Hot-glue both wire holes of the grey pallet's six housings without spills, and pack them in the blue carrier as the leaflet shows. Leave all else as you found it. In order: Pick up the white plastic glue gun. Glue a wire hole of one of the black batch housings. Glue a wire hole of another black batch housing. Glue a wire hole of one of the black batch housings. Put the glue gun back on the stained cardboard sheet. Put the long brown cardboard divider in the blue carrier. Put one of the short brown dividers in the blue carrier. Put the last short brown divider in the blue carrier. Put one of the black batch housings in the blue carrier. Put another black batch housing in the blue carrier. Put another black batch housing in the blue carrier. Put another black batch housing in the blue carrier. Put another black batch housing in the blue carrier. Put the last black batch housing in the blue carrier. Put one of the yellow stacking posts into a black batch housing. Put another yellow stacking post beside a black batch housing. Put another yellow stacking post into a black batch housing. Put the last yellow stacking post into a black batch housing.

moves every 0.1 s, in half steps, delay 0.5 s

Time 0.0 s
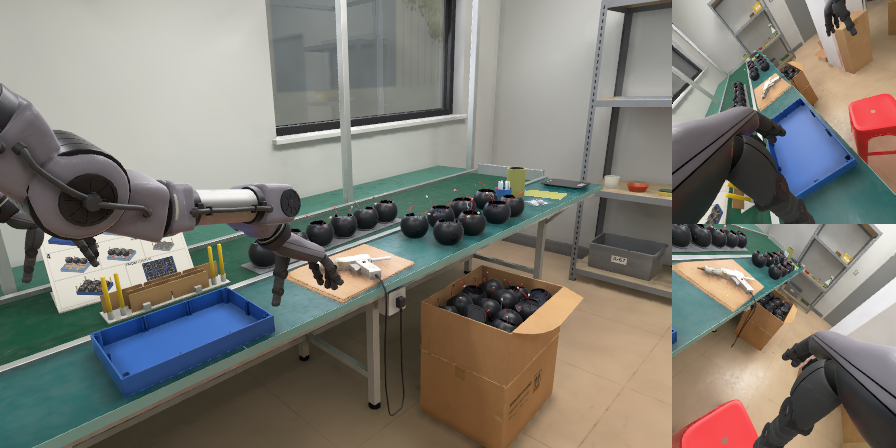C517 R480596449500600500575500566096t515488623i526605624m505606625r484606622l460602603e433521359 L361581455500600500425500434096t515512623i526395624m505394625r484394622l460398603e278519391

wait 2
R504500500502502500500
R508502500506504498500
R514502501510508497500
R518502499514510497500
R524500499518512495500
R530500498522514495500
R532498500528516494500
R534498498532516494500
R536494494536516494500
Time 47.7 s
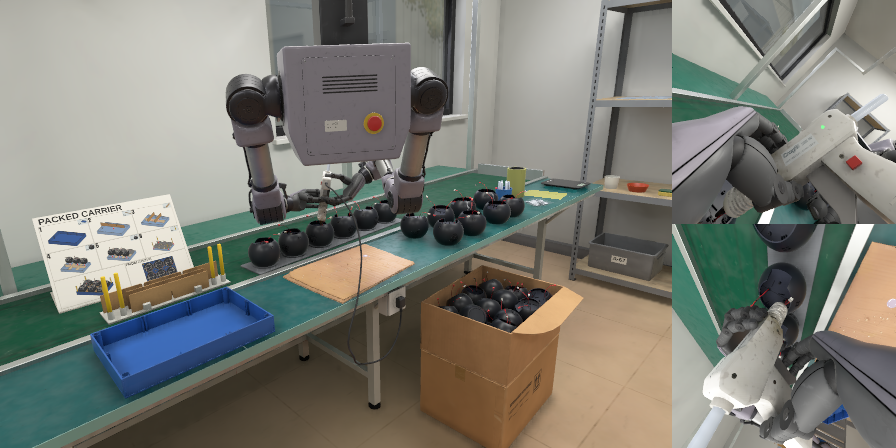C517 R489589650406480473481598494066t515504625i524586625m505585625r486581622l465580609e551585582 L486602665599511496495508400039t516483625i523429625m505429626r488434622l468436609e449583565

Rt500510500i500495500m500496499r500499500l500499500 Lr499504499l499501500
R502496502t501519499i499490500m500494499 Lr499504499l499501500
R502492502t502530496i499484498m500491498 Li499523493r499504499l499501500
R502490500t502530496i499484498m500490498 Li499523493r499504499l499501499
R502490500t503530495i499481497m500487498r500498500l500498500 Li499523493r499505499l499502499
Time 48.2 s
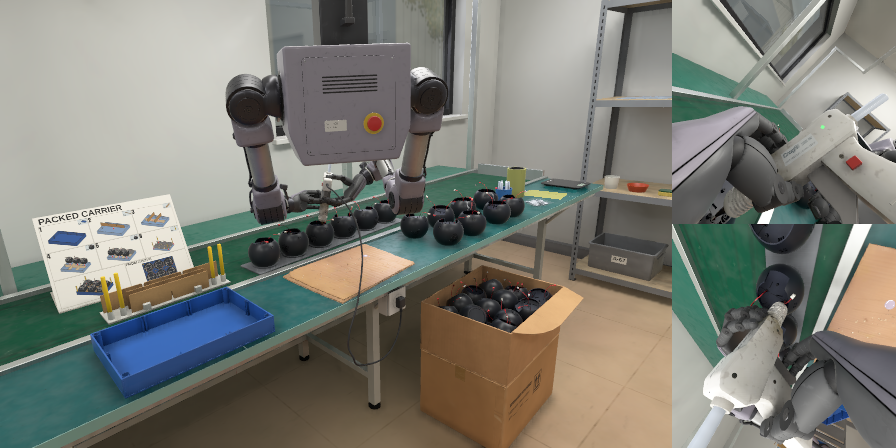C517 R490590650406481473482598494064t515505625i524584625m505584625r486580622l465579609e551585582 L486603665599511496495508400038t516483625i523429625m505429626r488434622l468436609e449583565

Rt503528494i498480497m500485498r501494500l501495500 Lr499505499l499503499
R502496502i498480497m500485498r501492500l501493500 Lr499505498l498502500
Lr499505498l498501500
Rt502528493m500487497 Lr499505499l498501500
Lr499504499l498501500
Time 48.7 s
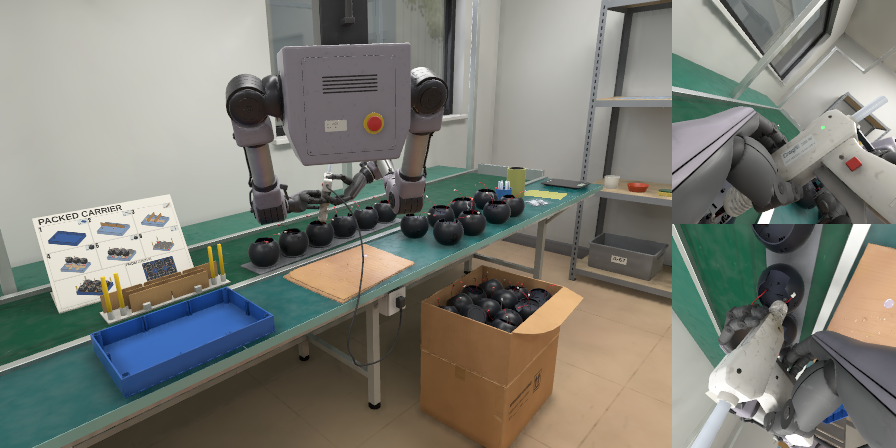C517 R490589650406481473482598494052t514514625i524580625m505581625r486579622l465579609e552585582 L486603665599511496495508400039t515483625i523429625m505429626r488434622l468435609e449583565

Lt505458485i499523492r499504499l498501500
R500500500t501523496i499485498m500489498 Li499523492r499504499l498501500
R500504500t500509499i500494499m500496499 Li499523492r499504499l498501500
R498508500t500499500i500501500m500501500 Lr499504499l498501500
Rr500501500l500501500 Lr499504499l498502500
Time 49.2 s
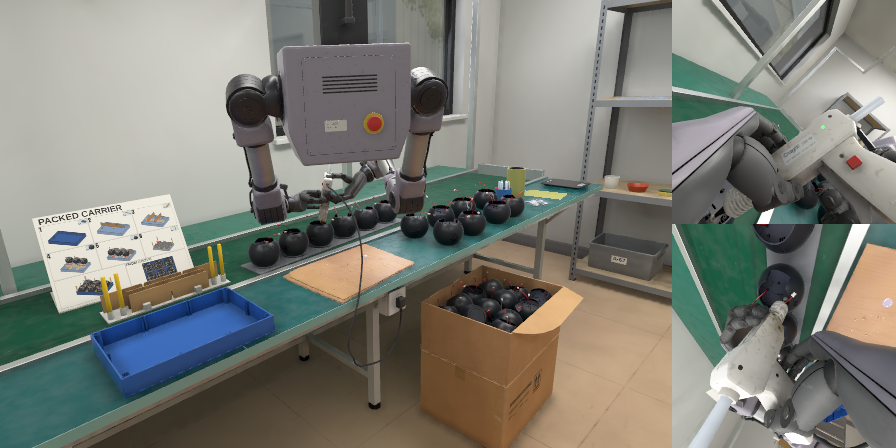C517 R490588650406481473482598494049t515515624i523578626m505578626r487571622l467571609e552585582 L486603665599511496495508400038t516483625i523429626m505429626r488434622l468436609e449583565

Rt500501500r500502500l500502500 Lr499504499l498502500
R500500502t500503500i500498500m500499500r500502500 Lr499504499l498502500
Rt500502500i500499500m500500499r500503500l499503500 Lt504458485r499504499l498502500
Rt500499500i500503500m500503500r499508500l498507500 Lr499504499l498502500
R498500500t500496499i501506499m500507499r499514500l497513500 Lr499504499l498502500
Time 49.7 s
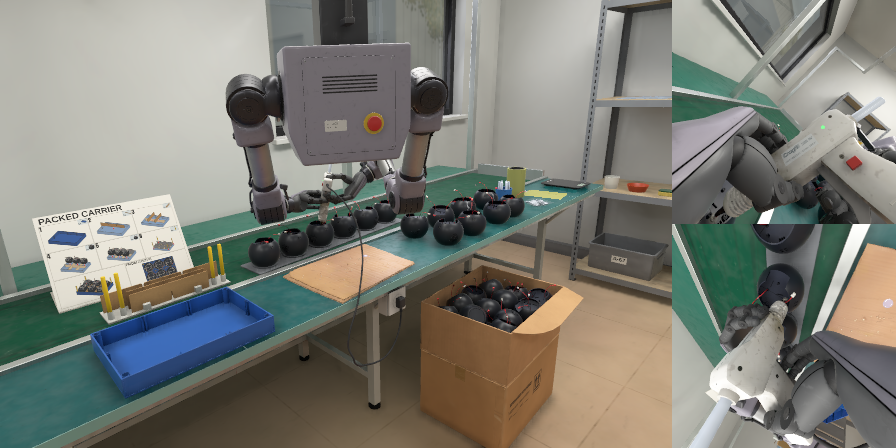C517 R490589650406481473482598494053t515512624i523580626m505580626r487570622l467571609e552585582 L486603665599511496495508400039t516483625i523429625m505429626r488434622l468435609e449583565

R494500502t500494499i501508499m500508499r499515500l497512500 L494498502r499504499l498502500
R488502507t500503500i500501500m500499499r500501500l500501500 L488496507r499504499l498502500
R486502525t500510501i500495501m500494500 L488494525i499523493r499505499l498502500
R491500542t500512500i499493500 L491496544i499523493r499505498l498502500
R495500552m500496500 L495496554i499523493r499505498l498502499
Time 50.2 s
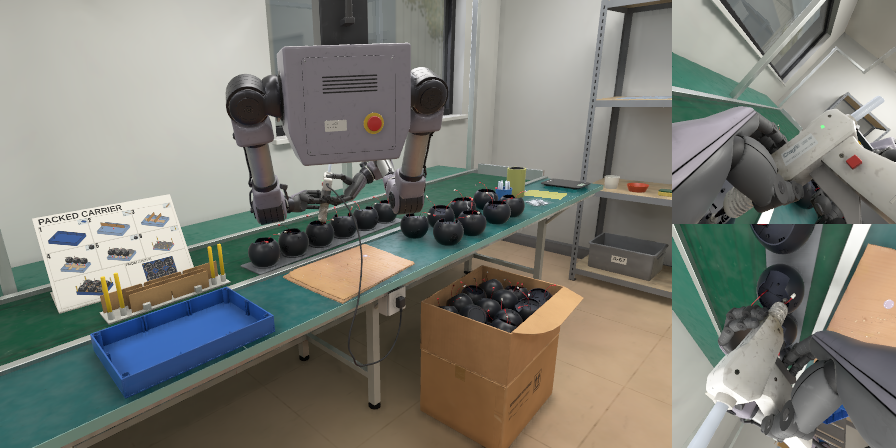C517 R490589650406481473482598494063t515507624i524586626m505585626r487575622l466576609e552585582 L486603665599511495495508400038t516483625i523429625m505429626r488434622l468436609e449583565

R493502546m500496500 L493498548i499523493r499505498l499503499
R489504523t501507500 L488502525t506458485i499523493r499505499l498503500
R488504503 L486504505i499522493r499505499l498502500
R492504496 Lt507458485i499522493r499505499l498502500
Li499522493r499505498l498503500
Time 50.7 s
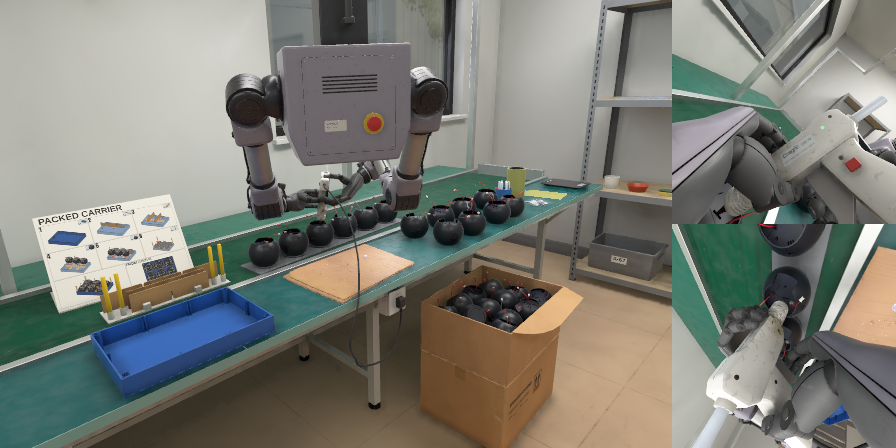C517 R487589655406480473481598494064t515509624i524588626m505588625r486582622l465582609e549583587 L484603670599511495494508400039t515483625i523429625m505429626r488434622l468435609e446580571

Li499523493r499505498l498503500
Li499523493r499505498l498503499
Li499522493r498504499l498503499
Li499522493r498504499l498503500
Li499523493r498504499l498502500
